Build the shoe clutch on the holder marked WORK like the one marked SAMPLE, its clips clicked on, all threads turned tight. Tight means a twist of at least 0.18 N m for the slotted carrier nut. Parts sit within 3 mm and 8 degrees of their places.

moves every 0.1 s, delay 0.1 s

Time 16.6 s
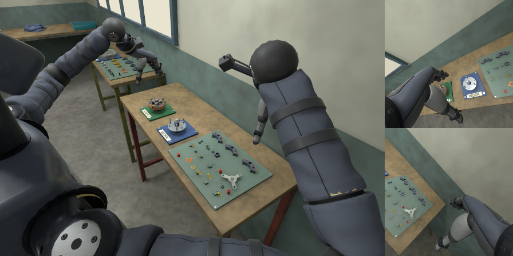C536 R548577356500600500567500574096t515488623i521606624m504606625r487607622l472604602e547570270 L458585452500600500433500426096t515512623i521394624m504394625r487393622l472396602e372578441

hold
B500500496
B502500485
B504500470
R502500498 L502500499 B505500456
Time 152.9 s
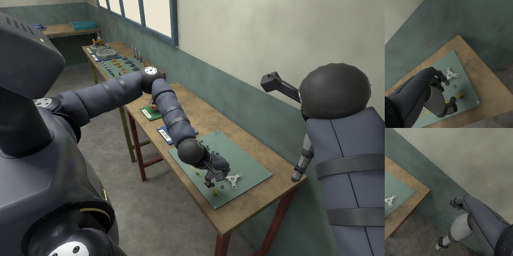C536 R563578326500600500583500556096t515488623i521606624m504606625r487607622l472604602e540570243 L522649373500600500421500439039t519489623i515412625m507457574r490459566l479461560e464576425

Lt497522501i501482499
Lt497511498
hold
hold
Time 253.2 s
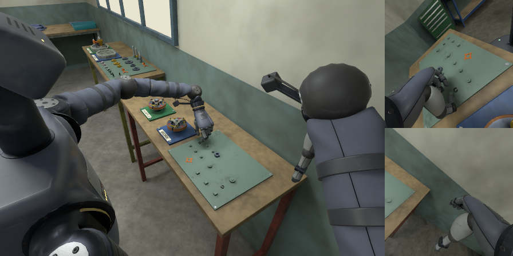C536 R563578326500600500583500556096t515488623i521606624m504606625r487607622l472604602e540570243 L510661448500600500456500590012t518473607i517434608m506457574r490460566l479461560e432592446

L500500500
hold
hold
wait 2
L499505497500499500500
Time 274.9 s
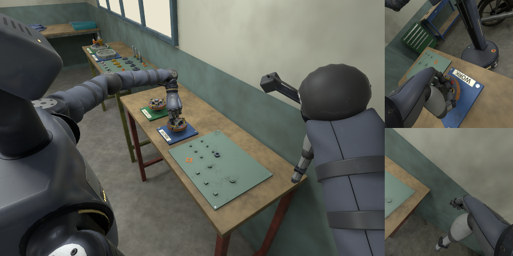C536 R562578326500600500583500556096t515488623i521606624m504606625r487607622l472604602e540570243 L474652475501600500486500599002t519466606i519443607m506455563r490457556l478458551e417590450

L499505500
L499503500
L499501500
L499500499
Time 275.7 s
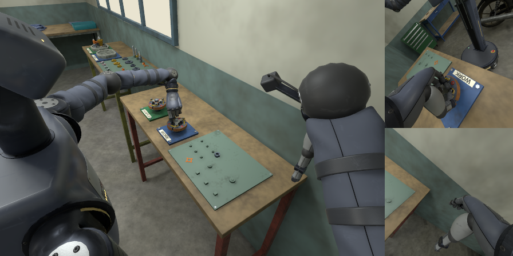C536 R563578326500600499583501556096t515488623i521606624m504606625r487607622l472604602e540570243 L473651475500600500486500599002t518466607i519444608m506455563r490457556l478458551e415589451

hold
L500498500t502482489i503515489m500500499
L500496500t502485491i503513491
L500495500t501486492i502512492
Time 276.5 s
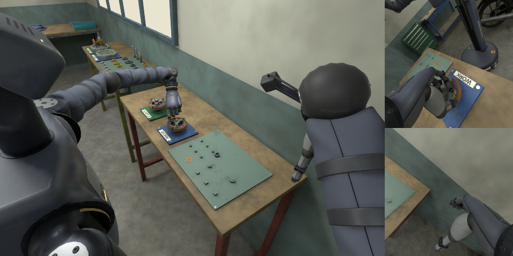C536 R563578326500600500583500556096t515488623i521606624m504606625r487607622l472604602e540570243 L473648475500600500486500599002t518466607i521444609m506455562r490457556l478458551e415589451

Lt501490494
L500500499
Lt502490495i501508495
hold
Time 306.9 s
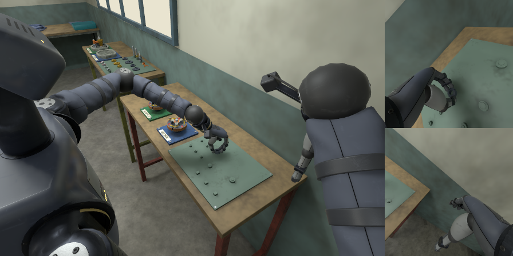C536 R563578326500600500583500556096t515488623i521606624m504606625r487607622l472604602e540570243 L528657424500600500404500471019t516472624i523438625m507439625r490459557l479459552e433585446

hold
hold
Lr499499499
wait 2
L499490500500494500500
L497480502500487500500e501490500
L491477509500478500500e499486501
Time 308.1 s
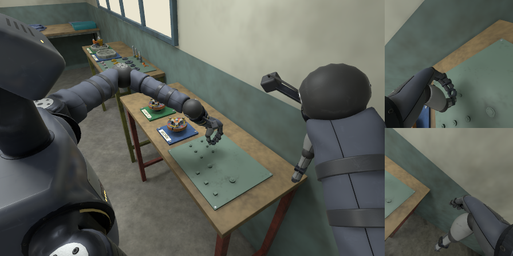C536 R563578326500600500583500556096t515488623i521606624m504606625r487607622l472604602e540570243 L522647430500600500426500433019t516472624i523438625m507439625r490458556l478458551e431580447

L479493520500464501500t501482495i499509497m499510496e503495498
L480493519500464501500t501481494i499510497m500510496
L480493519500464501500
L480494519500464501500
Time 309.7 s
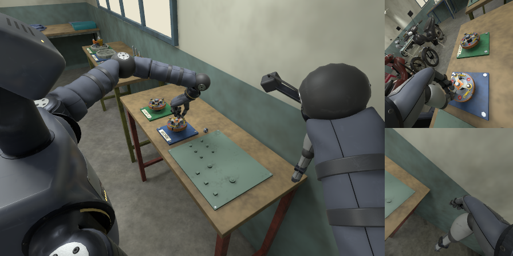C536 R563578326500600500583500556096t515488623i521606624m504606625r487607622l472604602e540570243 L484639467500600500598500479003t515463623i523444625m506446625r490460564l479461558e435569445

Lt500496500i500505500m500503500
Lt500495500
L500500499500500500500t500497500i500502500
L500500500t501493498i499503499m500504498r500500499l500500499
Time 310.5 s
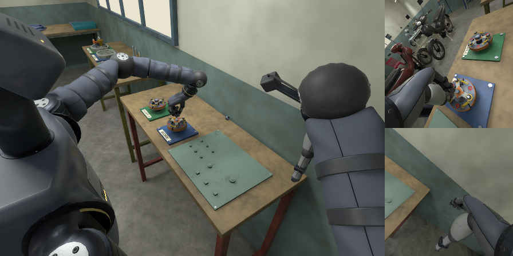C536 R563578326500600500583500556096t515488623i521606624m504606625r487607622l472604602e540570243 L482639469500600500599500487000t515457624i523450625m506451625r490460563l479461557e434570445

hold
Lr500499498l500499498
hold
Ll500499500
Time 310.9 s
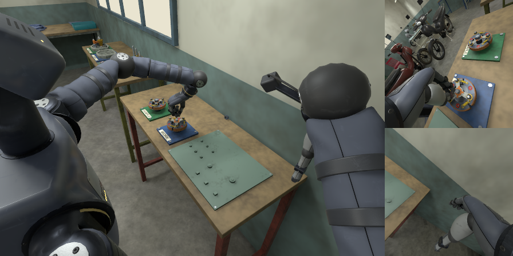C536 R563578326500600500583500556096t515488623i521606624m504606625r487607622l472604602e540570243 L482639469500600500599500487000t515459624i524450625m507450625r490459560l479460554e434570445

Lt500499500i500498501
Lt499512503i501485504m498508491
Lt500528504i499468504m498513474r500500502l501500501
Lt498539502i493454499m500509458r500499503l500500502
Lt501540497i491460495m501500462r500500504
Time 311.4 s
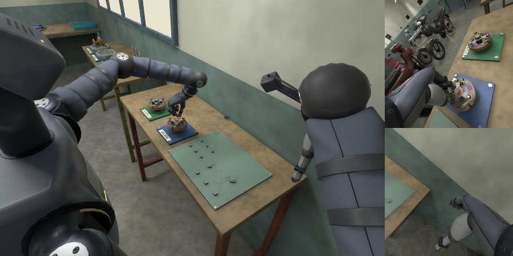C536 R563578326500600500583500556096t515488623i521606624m504606625r487607622l472604602e540570243 L482639469500600500599500487016t515476628i524428630m505461608r490459561l479460555e434570445

Lt501528495l500500502
Lt501517496i496488496
Lm500498497r500500502l500500502
Lm500498497
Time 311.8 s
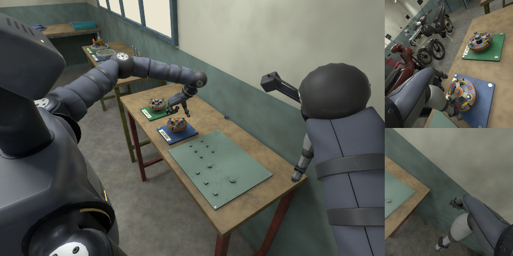C536 R563578326500600500583500556096t515488623i521606624m504606625r487607622l472604602e540570243 L482639469500600500599500487067t515510624i516397625m506458577r490459564l479460557e434570445

Lr500501501l500501501
Lr500501501l500501501 B506500500
B520500500
B535500500
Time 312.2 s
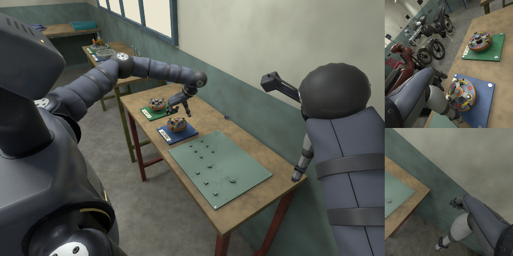C536 R563577327500600500583500556096t515488623i521606624m504606625r487607622l472604602e543570245 L483639469501600500599499487071t515512623i515397625m506456574r490460566l478461559e437570447

Ll501500501 B544500500
B544500500
B535500501
B519500501
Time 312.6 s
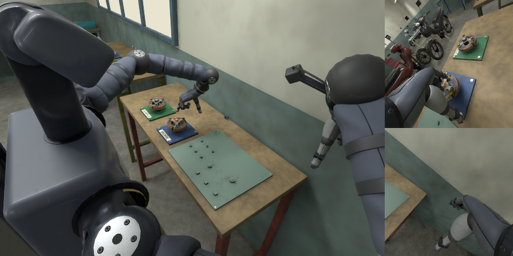C536 R581578338499600499583501556096t515488623i521606624m504606625r487607622l472604602e558570255 L500640480500600500599500487071t515512623i515397625m506456574r490460566l479461560e452570457

hold
hold
hold
hold
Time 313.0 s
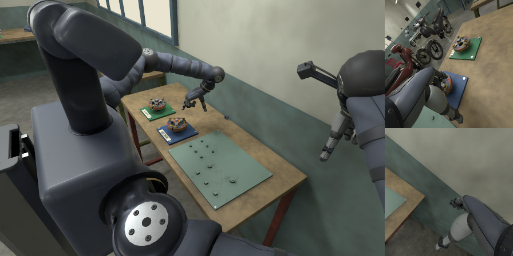C536 R582578340499600499583501556096t515488623i521606624m504606625r487607622l472604602e559570255 L501640482500600500599500487071t515512623i515397625m506456574r490460566l479461560e452569458

hold
hold
hold
hold
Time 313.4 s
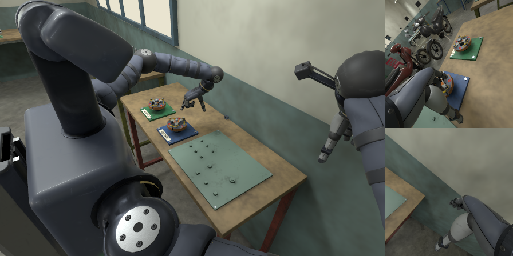C536 R583578340499600499583501556096t515488623i521606624m504606625r487607622l472604602e559570256 L501640482500600500599500487071t515512623i515397625m506456574r490460566l479461560e453570458

hold
L501500500t500499500i500501500
L509503502503503500500t500491502i500509501
L516504503506506499500t500487501i500512500
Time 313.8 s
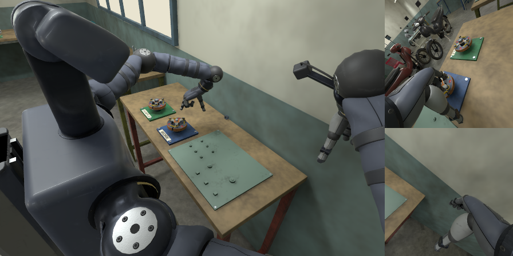C536 R581577339500600500583500556096t515488623i521606624m504606625r487607622l472604602e559570256 L501639481500600500599500487069t515511623i515399625m506456574r490460566l479461560e454570457

L520504503509509498500t500485501i500508499
L522504502511511497500t500488500i500503498
L522504502511512497500t500489500i500507499
L522505503511512496500t500488500i500512500
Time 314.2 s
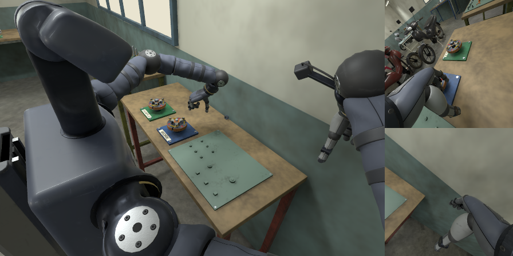C536 R581578339500600500583500556096t515488623i521606624m504606625r487607622l472604602e559570256 L509641483503599512597500475048t515496625i515410625m506456574r490460566l479461560e458570455

L521506504512512495500t500497500i500504500
L520505504512512495500t500491500i500509500m500500498r500499498l500500498
L519504504511512495500t500498500i500504500m501500500r500500499l500501500
L520505503511513494500
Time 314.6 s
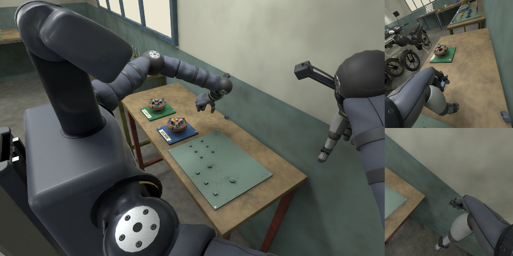C536 R581578339500600500583500556096t515488623i521606624m504606625r487607622l472604602e559570256 L519643485513595528591500457035t515488625i515419625m506456574r490460566l479461560e462570453

L520506503511513493500t500499500i500503500m500500501r500500501l500500501e500507501
L520506504510512493500t501490499i501510499m500500498r500500499l500499499e499512502
L520507505509512492500t500497500i500503500m499500500r499500500l500499500e498515503
L521508505509512492500t500501500i500497500e496516503
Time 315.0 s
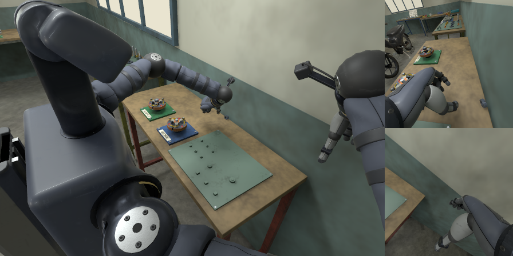C536 R581578339500600500583500556096t515488623i521606624m504606625r487607622l472604602e559570256 L529646488530587539580500439023t516480624i516428625m506456573r490460565l479461559e462575454

L521511506509512491500r500500501e496521504
L521515508509512492500m500500501e495527502
L519519510506507495500e500531498
L517522511e509528492
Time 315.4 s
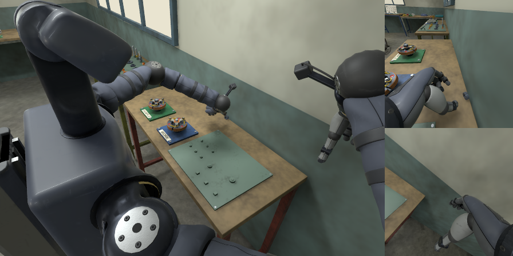C536 R581578339500600500583500556096t515488623i521606624m504606625r487607622l472604602e559570256 L539651491547577543568500426029t515484625i515423625m506457574r490460566l479460560e462586454

L513520510
L509514507
L504507503
hold
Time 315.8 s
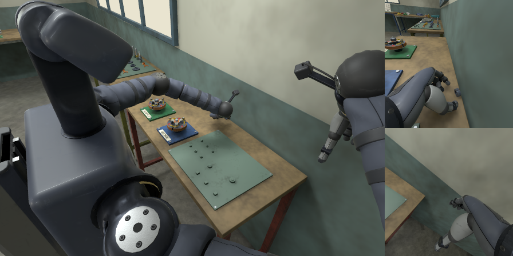C536 R582578339500600500583500556096t515488623i521606624m504606625r487607622l472604602e559570256 L545658495547577543567500426029t515484625i515423625m506457574r490460566l479460560e466592451

hold
hold
hold
L501502503500497500500t500499500i500501500
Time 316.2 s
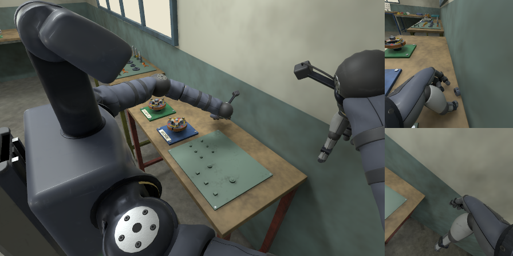C536 R581578339500600500583500556096t515488623i521606624m504606625r487607622l472604602e559570256 L545659495547577544568500426029t515484625i515423625m506457574r490460566l479460560e466592451

L503504506500494500500
L504506507500494500500
L504507507500494500500
L504507505
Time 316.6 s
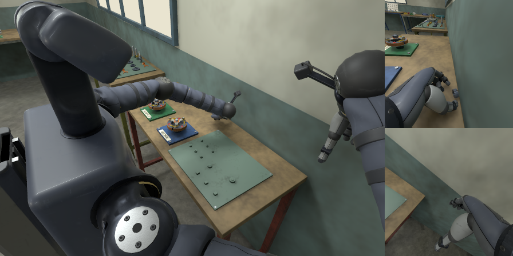C536 R581578339500600500583500556096t515488623i521606624m504606625r487607622l472604602e559570256 L546661498543577548574500432028t515483625i515424625m506457574r490460566l479460560e471596446

L504506504
L502505504
L502504502
L502503501
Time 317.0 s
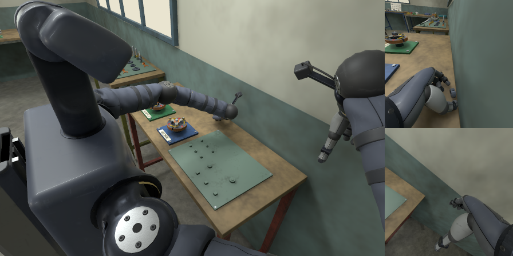C536 R581578339500600500583500556096t515488623i521606624m504606625r487607622l472604602e559570256 L547663499543577548574500433028t515483625i516424625m506457574r490460566l479460560e473598444

L501501501
hold
L500500500
Lt500495500i500505500
hold
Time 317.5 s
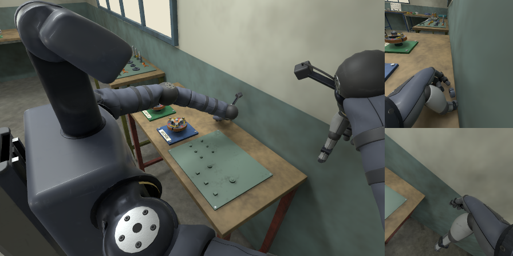C536 R581578339500600500583500556096t515488623i521606624m504606625r487607622l472604602e559570256 L548664500543577548574500433026t515482625i516425625m506457574r490460566l479460560e474598443

Lt500495500
R500500500 Lt499495500i499505500
hold
Lt500495500i500505500
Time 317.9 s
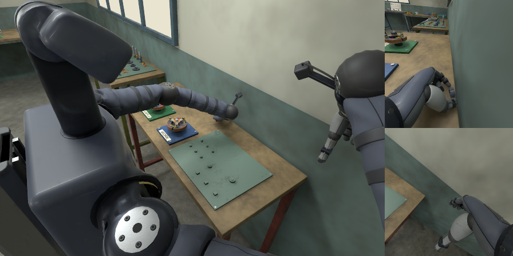C536 R581578339500600500583500556096t515488623i521606624m504606625r487607622l472604602e559570256 L548664500543577548574500433017t515476625i515430625m506457574r490460566l479460560e474598443

Lt500495500i500505500
Lt500495500i500505500
Lt500495500i500505500
Lt500497499i500504499
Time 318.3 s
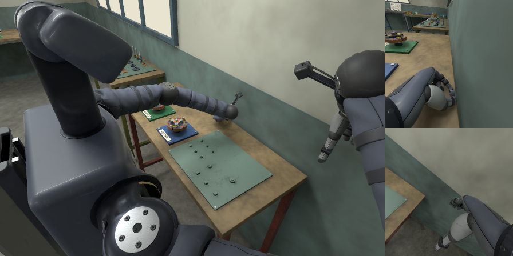C536 R581578339500600500583500556096t515488623i521606624m504606625r487607622l472604602e559570256 L548664500543577548574500433011t515472625i515434626m506457574r490460566l479460560e474598443

Lt501490497i502510497m500500498r500500498l500500498
Lt501484495i502516495m500500497r500500497
Lt502482494i503516494m500500497l501500497
L499498500i502517495m500500497r500500497
L499495499m500500497r500500497l501499498
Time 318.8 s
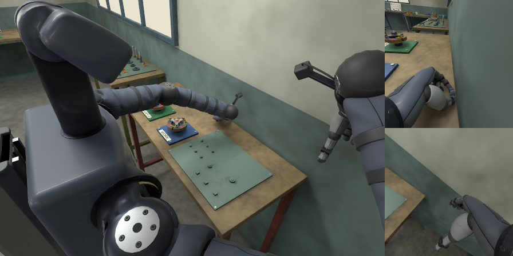C536 R581578339500600500583500556096t515488623i521606624m504606625r487607622l472604602e559570256 L548664500543577548574500433010t515471624i516436625m506456571r490460563l479460557e474598443

L498493498i502517495m500500497l501500498
L496491496t502483495m500500497r500500497l500500498
L495489495
L494489493m500500497r500499497l500500498
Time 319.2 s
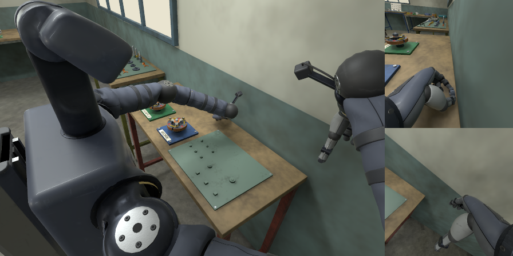C536 R581578339500600500583500556096t515488623i521606624m504606625r487607622l472604602e559570256 L546661498543577548574500433010t515471624i515436625m506456568r490460560l479460555e471596446

L493490492
L494492493m500500497r500499498l500499498e495489506
L495495496e497492504
L498497497
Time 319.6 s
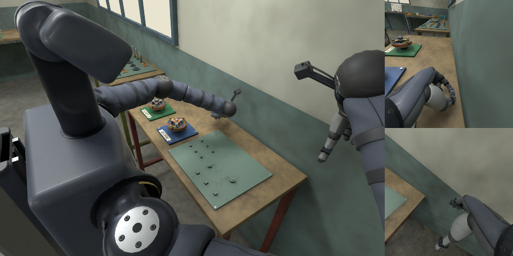C536 R581578339500600500583500556096t515488623i521606624m504606625r487607622l472604602e559570256 L544657495543576548574500433010t515471624i515436625m506456565r490459558l479460553e468592449

Lm500499498r499499499l500499499
L500500500
hold
Lr500499499
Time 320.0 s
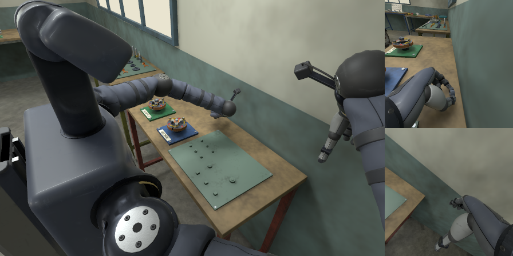C536 R581578339500600500583500556096t515488623i521606624m504606625r487607622l472604602e559570256 L543656495543577548574500433010t515471624i515436625m506455562r490458556l478458551e468592449

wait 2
B496500500
B484500500
B468500500
B457500500
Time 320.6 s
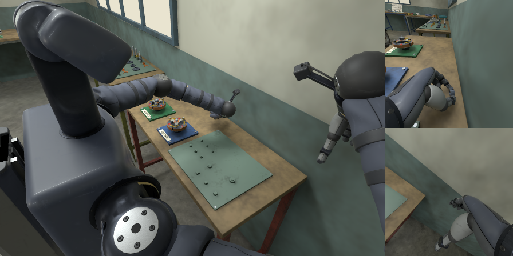C536 R579579338499600499583501556096t515488623i521606624m504606625r487607622l472604602e553570252 L541658493543577548574500433010t515471624i515436625m506455562r490458556l478458551e463592445

B456500500
B463500500
B477500500
hold
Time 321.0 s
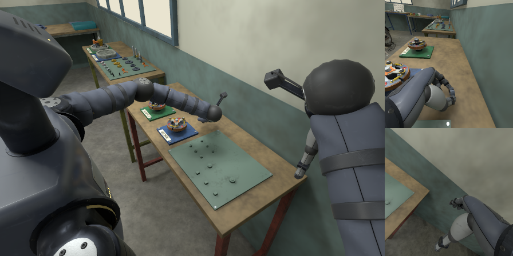C536 R561576325501600500583499556096t515488623i521606624m504606625r487607622l472604602e540570243 L523655482544576548574500433010t515471624i515436625m506455562r490458556l478458551e449592436

hold
hold
hold
hold
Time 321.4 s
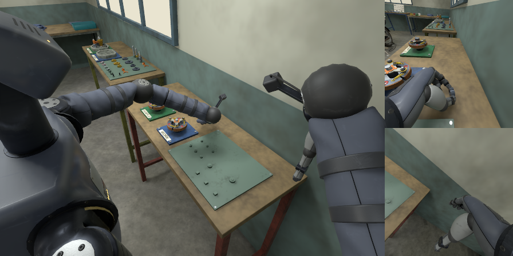C536 R564578327499600499583501556096t515488623i521606624m504606625r487607622l472604602e541570243 L525657483543577548574500433010t515471624i515436625m506455562r490458556l478458551e450592437

hold
hold
hold
hold
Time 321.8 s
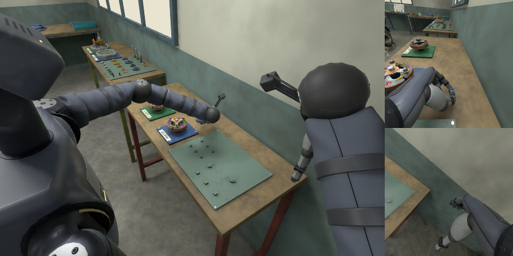C536 R563578327500600500583500556096t515488623i521606624m504606625r487607622l472604602e541570243 L525657482543577548574500433010t515471624i515436625m506455562r490458556l478458551e450592437

hold
L499497497498503502500
L501496495496507504500
L502495493494510506500
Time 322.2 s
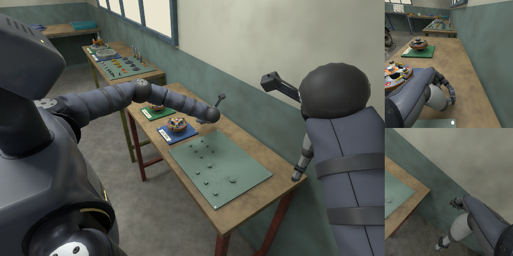C536 R563578326500600500583500556096t515488623i521606624m504606625r487607622l472604602e541570243 L525656481543578545572500431010t515471624i515436625m506455562r490458556l478458551e448591438

L501494492493512507500
L501493492493513508500
L502494491494514509500
L502496491494514510500
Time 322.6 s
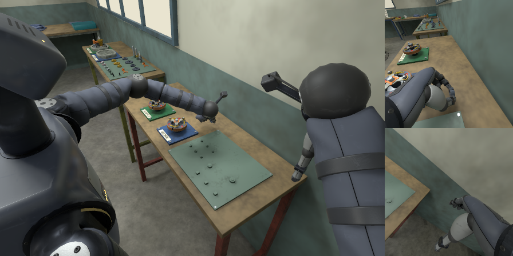C536 R563578327500600500583500556096t515488623i521606624m504606625r487607622l472604602e541570243 L525654477540587529558500419010t515471624i515436625m506455562r490458556l478458551e445587440

L502496492494514510500
L503496492495514510500
L503497492495513510500e503491499
L502497492496513510500
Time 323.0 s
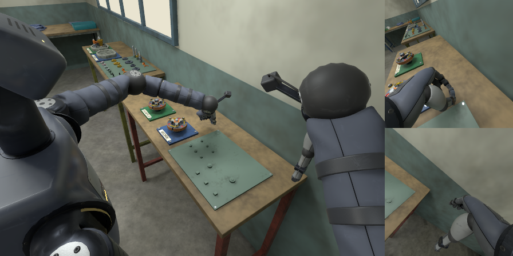C536 R563578327500600500583500556096t515488623i521606624m504606625r487607622l472604602e541570243 L526653473531594514540500408010t515471624i515436625m506455562r490458556l478458551e444584441

L503497492496514511500
L503499492497514511500
L503499492498514511500
L502499492498513511500
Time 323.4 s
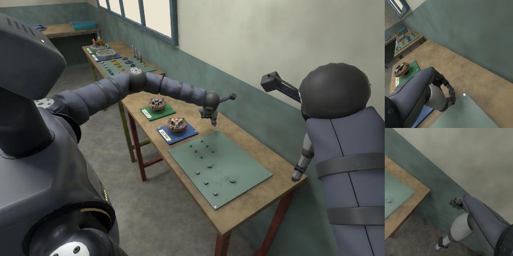C536 R563578327500600500583500556096t515488623i521606624m504606625r487607622l472604602e541570243 L527652469517598504520500402010t515471624i515436625m506455562r490458556l478458551e446582440

L503499491499513511500
L503500491499514511500
L503500491500514511500
L503500491501514511500
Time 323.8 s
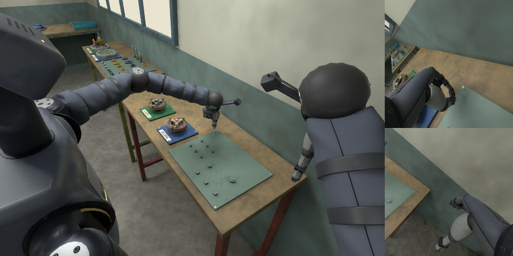C536 R563578326500600500583500556096t515488623i521606624m504606625r487607622l472604602e541570243 L527652466502600500502500400010t515471624i515436625m506455562r490458556l478458551e448581438

L503500490501514511500
Re500500500 L502500491502513511500t501484495i503518494r500499500e510495493
L503500490503513511500
L503499490503513511500
